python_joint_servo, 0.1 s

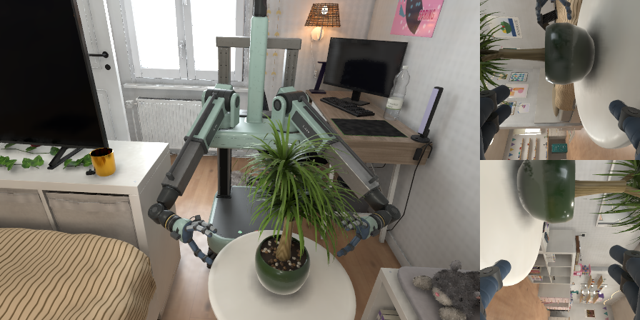R joints 18 62 201 94 -76 -120, 703 -132 652, 53 84 -6, -1 7 100, 109, tips 0 -64 146, 12 62 147, -12 62 147. L joints 38 63 221 84 -93 -118, 633 315 648, 54 -84 -7, -2 7 -100, 110, tips 0 64 145, 12 -63 147, -12 -63 147. Torso joints 448. Camera 1327 -18 1293, -89 -3 -46, -5 100 3
right.servo_j([0.311, 1.084, 0.201, 1.638, -1.320, -2.103])
right.gripper.move(0.109)
right.move_thumb(0.000, -0.064, 0.146)
right.move_index(0.012, 0.062, 0.147)
right.move_middle(-0.012, 0.062, 0.147)
left.servo_j([0.658, 1.097, 0.221, 1.473, -1.616, -2.067])
left.gripper.move(0.110)
left.move_thumb(0.000, 0.064, 0.145)
left.move_index(0.012, -0.063, 0.147)
left.move_middle(-0.012, -0.063, 0.147)
torso.move(0.448)

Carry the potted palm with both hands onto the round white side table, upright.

right.servo_j([0.313, 1.084, 0.201, 1.638, -1.322, -2.103])
right.move_middle(-0.012, 0.063, 0.147)
left.servo_j([0.662, 1.098, 0.221, 1.471, -1.620, -2.067])
left.move_index(0.012, -0.064, 0.147)
left.move_middle(-0.012, -0.064, 0.147)
